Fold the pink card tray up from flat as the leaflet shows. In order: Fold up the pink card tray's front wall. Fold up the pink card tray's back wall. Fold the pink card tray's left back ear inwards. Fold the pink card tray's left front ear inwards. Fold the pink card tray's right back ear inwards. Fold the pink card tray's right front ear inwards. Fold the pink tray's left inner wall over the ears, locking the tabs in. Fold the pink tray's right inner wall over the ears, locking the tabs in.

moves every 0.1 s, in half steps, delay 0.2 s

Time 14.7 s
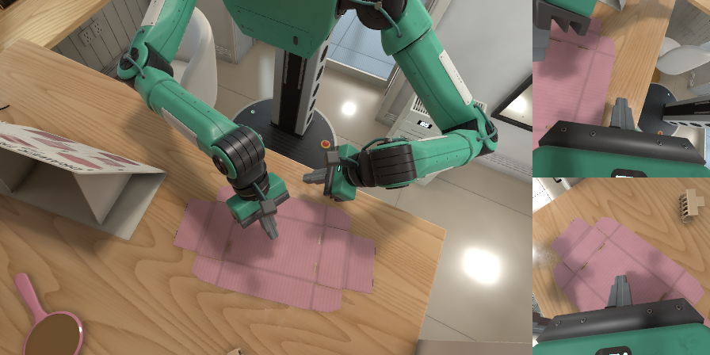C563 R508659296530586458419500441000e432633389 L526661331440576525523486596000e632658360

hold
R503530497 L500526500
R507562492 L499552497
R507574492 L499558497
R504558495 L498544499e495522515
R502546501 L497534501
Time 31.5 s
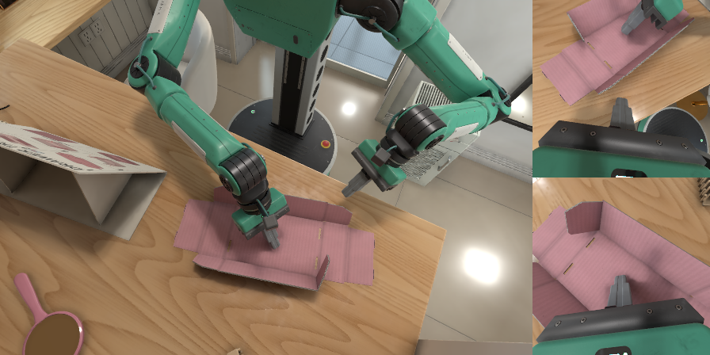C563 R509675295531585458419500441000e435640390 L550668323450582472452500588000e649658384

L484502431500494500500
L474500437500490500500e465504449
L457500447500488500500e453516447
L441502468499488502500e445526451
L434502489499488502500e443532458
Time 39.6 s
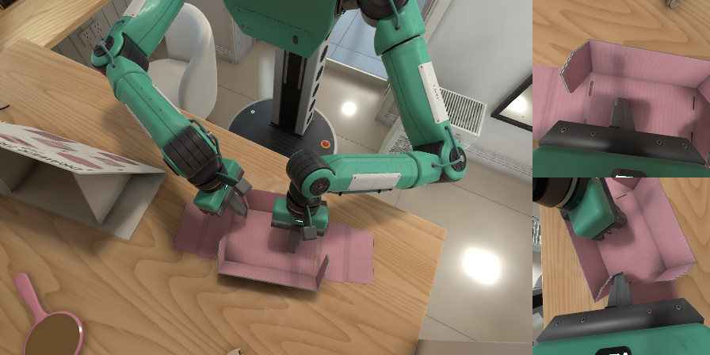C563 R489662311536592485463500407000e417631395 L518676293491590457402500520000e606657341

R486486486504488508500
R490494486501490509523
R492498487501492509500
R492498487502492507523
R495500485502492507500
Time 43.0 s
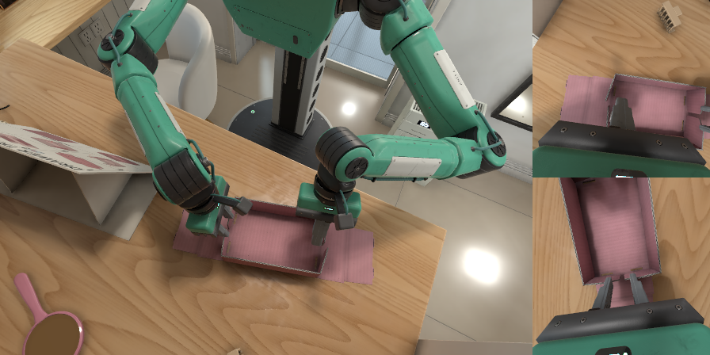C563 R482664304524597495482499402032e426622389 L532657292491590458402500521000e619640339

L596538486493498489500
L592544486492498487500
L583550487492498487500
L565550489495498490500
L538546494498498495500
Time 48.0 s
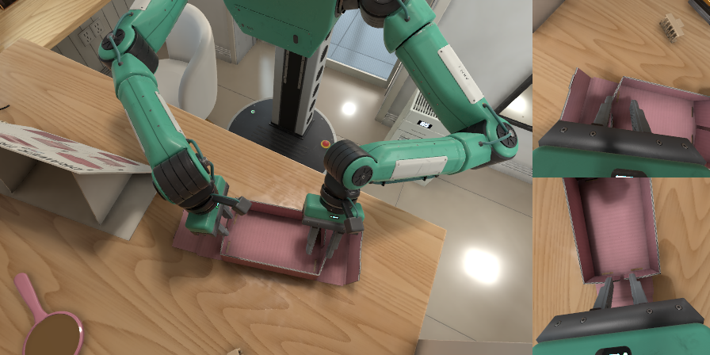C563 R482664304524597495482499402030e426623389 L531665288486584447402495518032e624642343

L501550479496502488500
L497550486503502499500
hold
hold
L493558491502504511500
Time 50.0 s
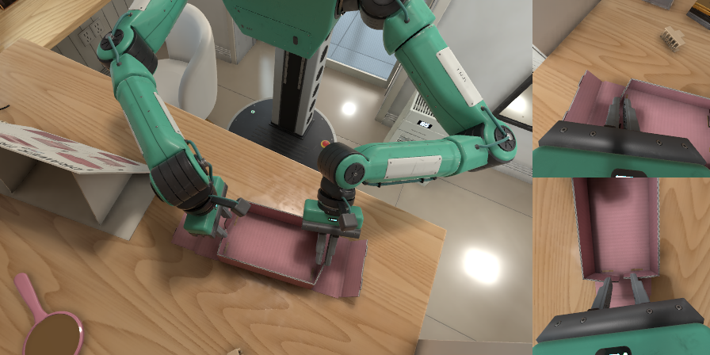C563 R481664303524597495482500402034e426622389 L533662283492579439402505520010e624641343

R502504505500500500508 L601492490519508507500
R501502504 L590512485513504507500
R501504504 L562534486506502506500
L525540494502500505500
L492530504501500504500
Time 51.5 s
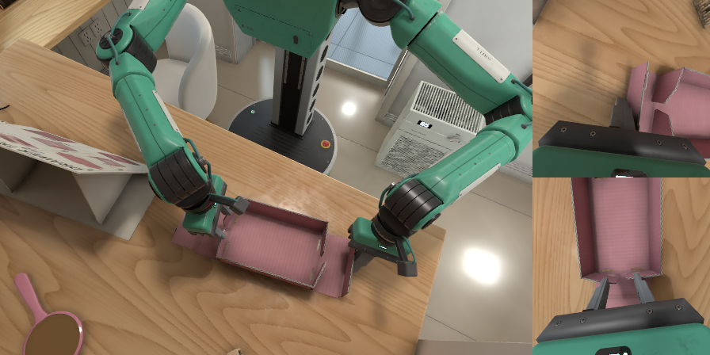C563 R481663304524597495482499402045e425622389 L551676282472591469406481528000e642632354

hold
R503530503 L491506507
R502528501501500503507 L491502507
R502528501 L489500507
R502530501 L490500505502502501500
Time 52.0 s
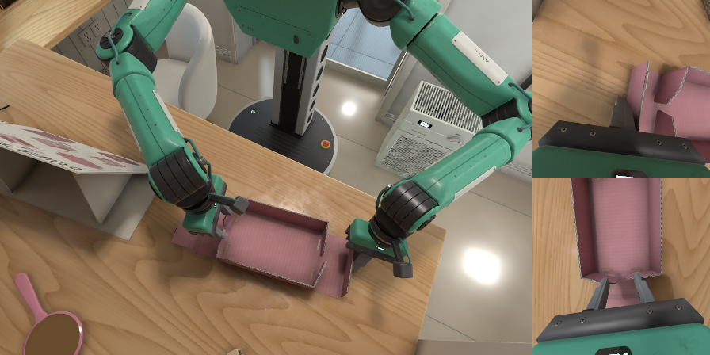C563 R481663304524597495482499402045e426622389 L551676283474591469406483528000e641633354

hold
hold
L490486505
L487472506
L483462507
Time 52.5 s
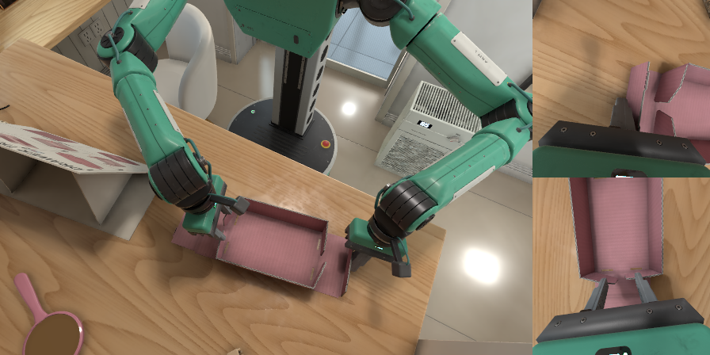C563 R481663303524597495482499402050e426622389 L551676283474592469406483528000e640633353

L478464509501500503500
L471468509502500507500
L466472511504502512500
R502530501 L464476511506502519500
L464480513507502522510
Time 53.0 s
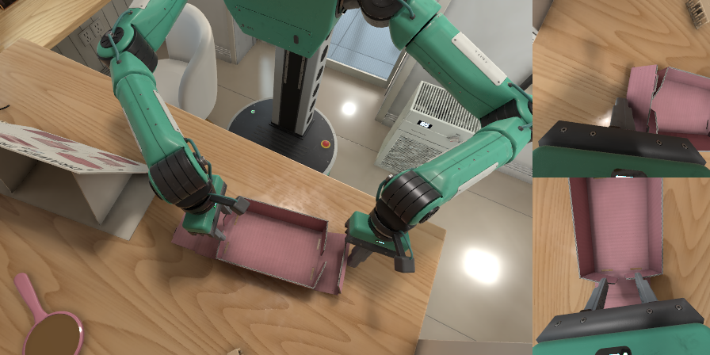C563 R481663303524597495482499402050e426622389 L548668284474592470406482528000e639632351

L462486512506500519500
L462494512506500513514
L474498508504500508500
hold
hold
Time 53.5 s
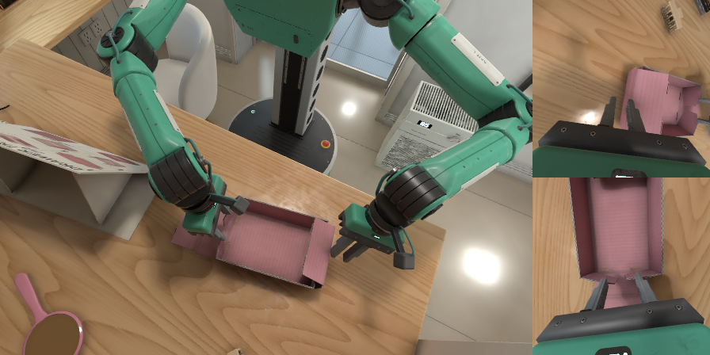C563 R481663303524597495482499402050e426622389 L540662286460588474410467527023e637634351

hold
hold
L484500496496500501500e494498494
L472500494489498500500e483504488
L465500492486496497500e476516485
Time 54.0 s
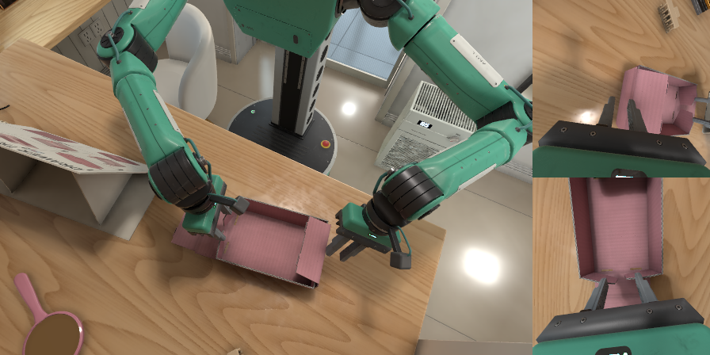C563 R481663303524597495482499402050e426622389 L539662287459587475410465527023e637634351

L462504493486496493503
L460510494482496485500
R501530503 L460516494480498478509
L467526492481498476500
L477536487483498477504
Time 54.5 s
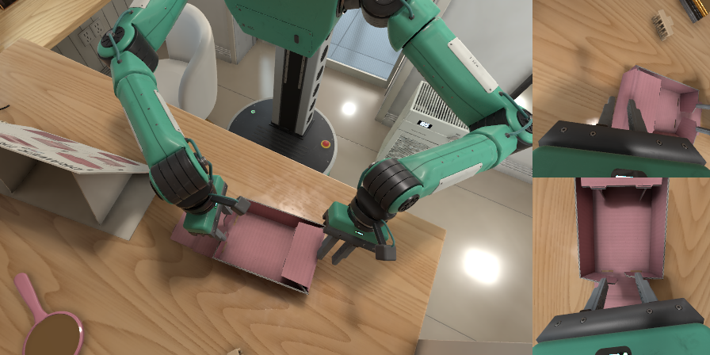C563 R481663303524597495482499402051e426621389 L534662284465586462407475528023e632636347

L487548483485500476500
R502530501504500501495 L488558479486500474504
L491572471488500474500
R499528496 L496584471490500473472
R497508490502500501500 L497510490502500501500
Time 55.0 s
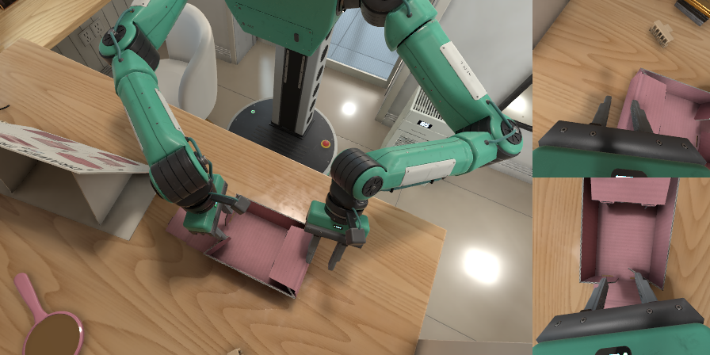C563 R482663304524597495482499402046e427621388 L530662282481582446404497529036e624639342

L502512488508498503512
L504512489
hold
hold
R497508503500500500500
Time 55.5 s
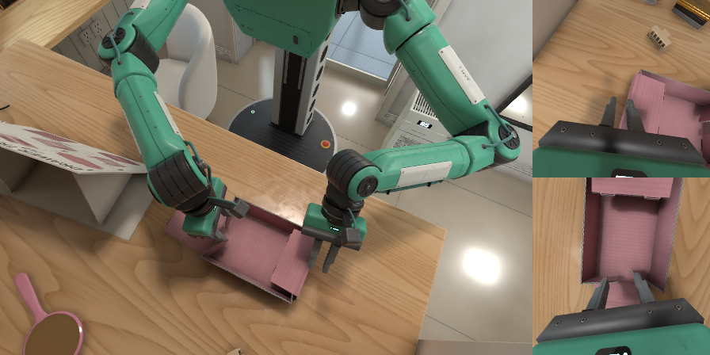C563 R481663302524597496482500402046e427621388 L529661280481581444405499530029e624639342

hold
hold
hold
hold
hold
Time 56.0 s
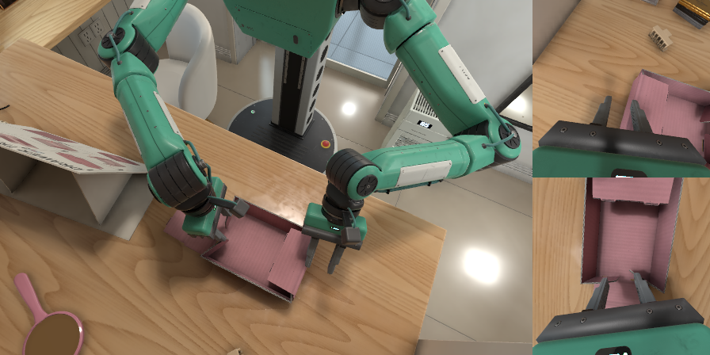C563 R481663303524597496482500402046e427621388 L530661280482581444404500530035e624639342

R495510507502508501500
R490510509506514500497
R488512510509520499500
R488514509510522497497
R488516509510522497500
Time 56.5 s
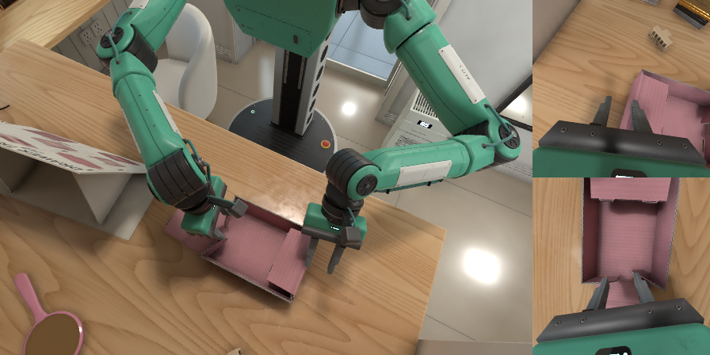C563 R481663303524597496478502403043e426621389 L530661280482581444404500529035e624639342

R488516509509520499500
R489520507506514500500
R492524504
R495526502
R497530503
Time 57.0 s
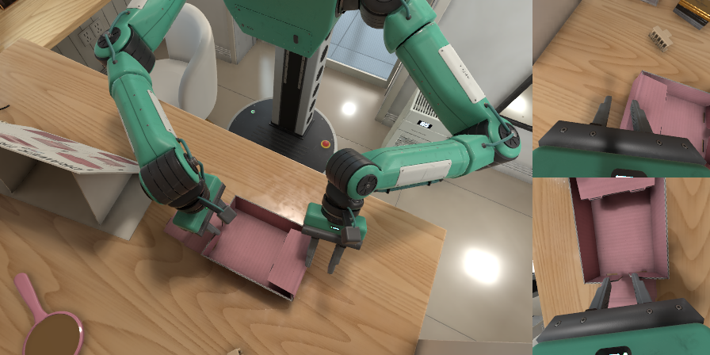C563 R479663305526596498462508408039e424622390 L530661280482581443404500529035e624639342

hold
hold
L499500504509506503500
L497490501516512510503
L495490496521516514500
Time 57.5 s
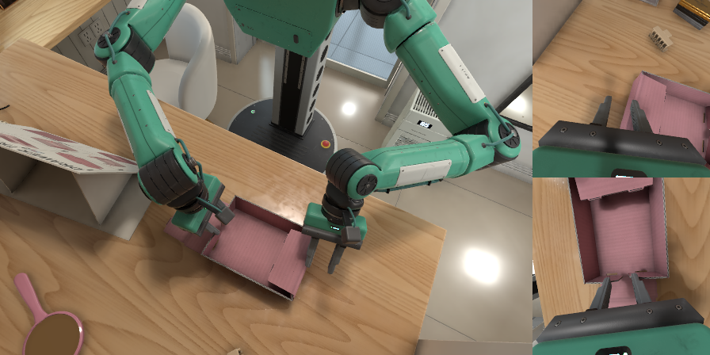C563 R479663305527596498462509408038e424622390 L530661280482580443404500529035e624639342

L491496490523518519503
L493500485525518520500
L495502483521516518500
L495500490513510511500
hold
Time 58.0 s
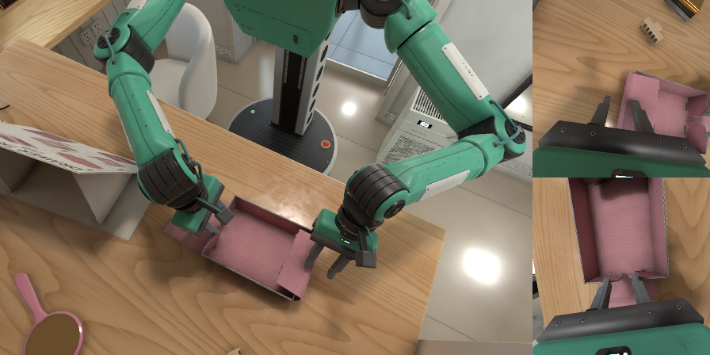C563 R478663305527596498462509408037e424623390 L529660278465586462410481540040e626638343

hold
hold
hold
hold
L501500503
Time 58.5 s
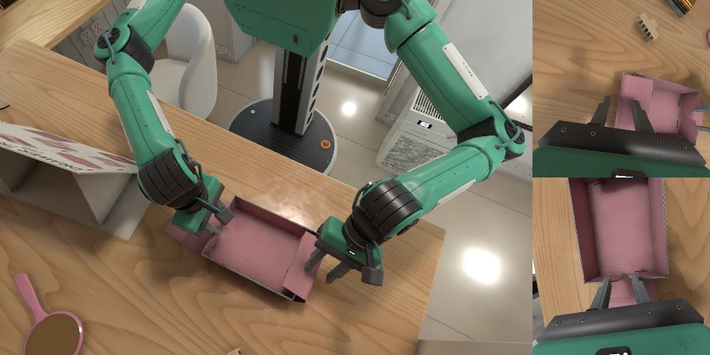C563 R478663305527596498462509408037e424623390 L528660277459586469413474542040e626638343

hold
hold
hold
L489506500501500504496
L480512503502500507494
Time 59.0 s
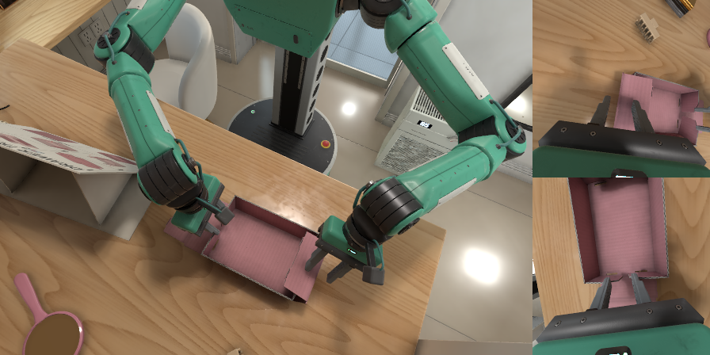C563 R478663305527596498462509408037e424623390 L529660277459586468413474542040e626638343

L475512506
L472508507498500499500
L473506505493500491500
L474508501488498485500
L479516494486498480500
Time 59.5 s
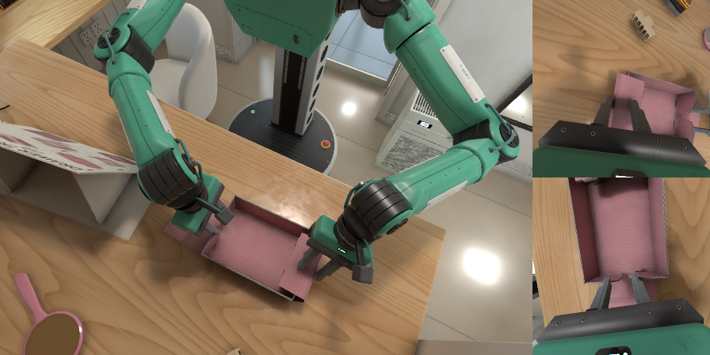C563 R478663305527596498462509408037e424623390 L524662278457585468414473542034e624640342

L485522488483498481500
L491522488488498487500
hold
hold
R501526503
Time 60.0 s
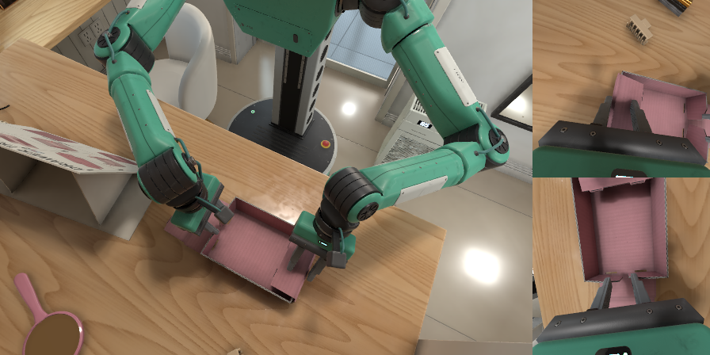C563 R478663305526596497462508408036e424623390 L520662278468585458411488544034e618641339

L500520494501500496500
L499512496506502506500
R499526502504500501497 L500502500511504517500
L502496501515504522500
L501490503515502522500
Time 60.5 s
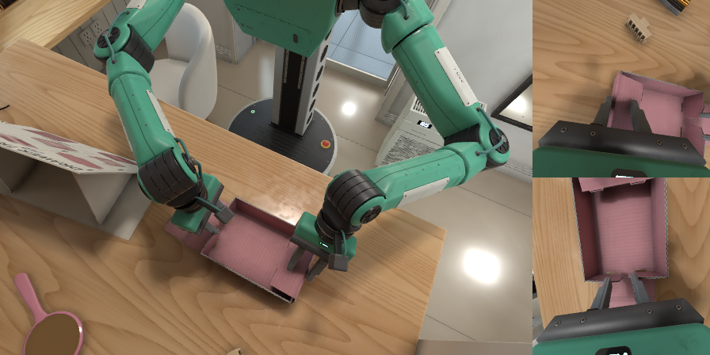C563 R478664305526596498462508408036e424623390 L520663278463585461412483545034e619641340

R499522504499502502504 L499488504511500517500
L496494505506500508500
L494498504
R499524502 L494500504
hold
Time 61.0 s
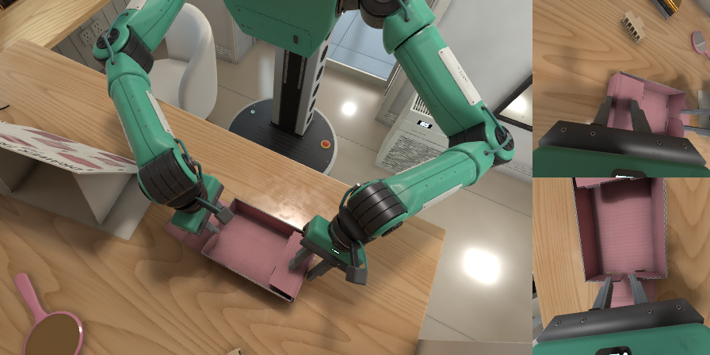C563 R478664305526596498462508408032e423623390 L520661278451582470417466543034e622641342

hold
L494506498493500489500
L493512495487500478497
L492516493484500473500
L491520490483500475500
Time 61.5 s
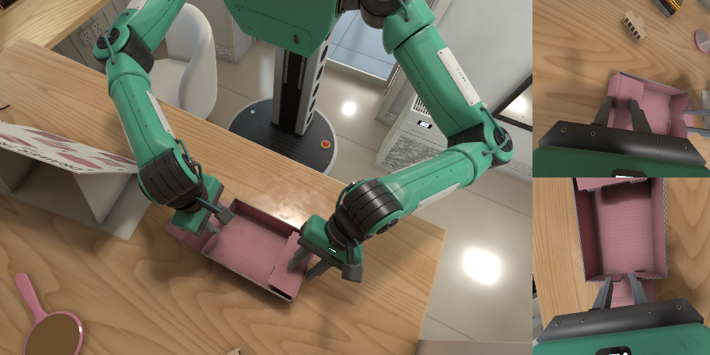C563 R478664305526596498462508408032e423623390 L519662278455583467415472544034e621642341

L493526485483500477500
L493526483481498481500
L498518489487498489500
hold
L500502500
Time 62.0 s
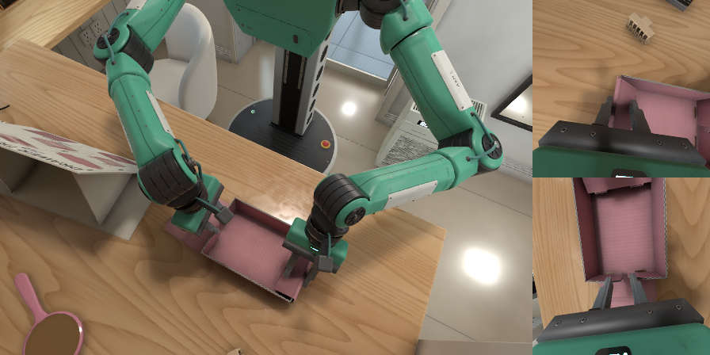C563 R478664305527596498462508408032e423623390 L518667275473584454411497546031e615642338

hold
L498502499499500497500
R499520502 L499512491492500493500
R499518502 L500522483488500487505
R499516502 L503526480486500486500
R499514502 L503522480488500487500
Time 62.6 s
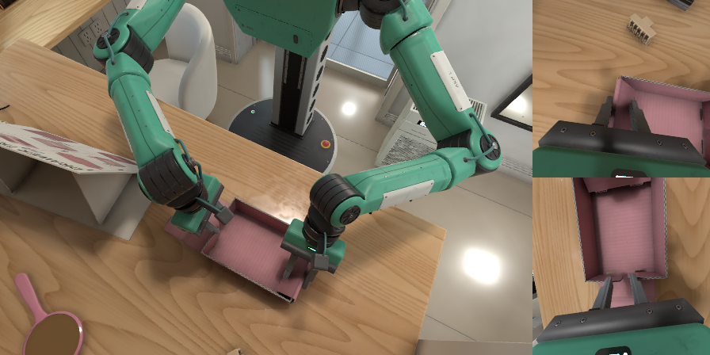C563 R478664305526596498462508408032e423623390 L518668274475584451411500546031e614643338

R499512502 L502514488490500492500
hold
hold
L499498502500500500472
hold
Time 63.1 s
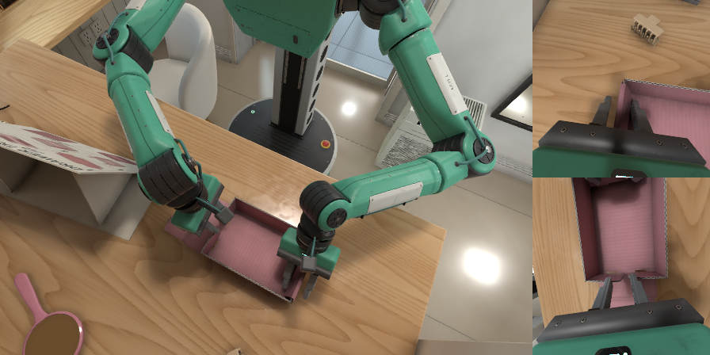C563 R478664305526596498462509408033e423623390 L518673270482581444412512546036e613644338

hold
hold
hold
L500508500497498503495
L499516497494498511500
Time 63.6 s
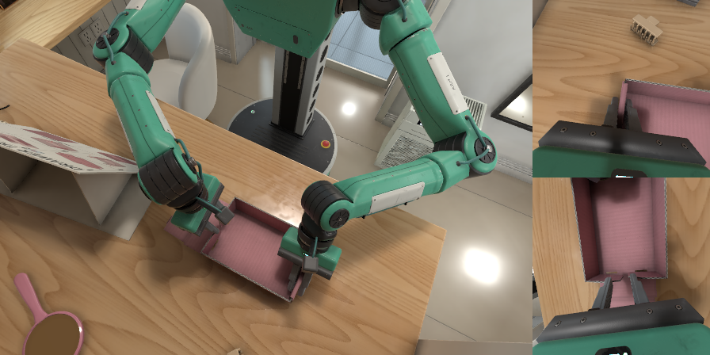C563 R478664305526597498462509408033e423623390 L518672270480581444412510546012e613644338

L499520497493498514504
L499524496488498515504
R497514501502500501500 L499530496485498512500
L499532496484500509500
R500514500 L499534496
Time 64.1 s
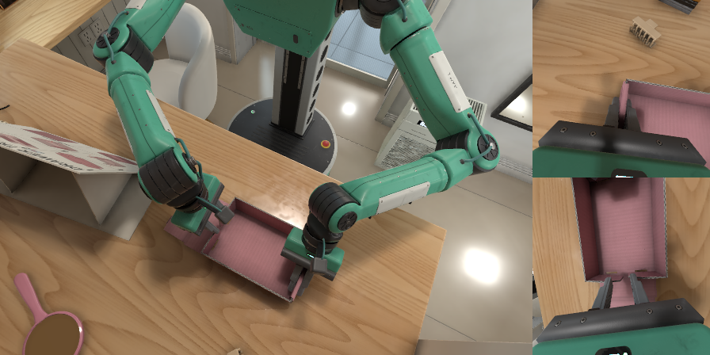C563 R478664305526597498462508408033e423623390 L518673270473579445411502546009e616645340

hold
hold
hold
hold
hold
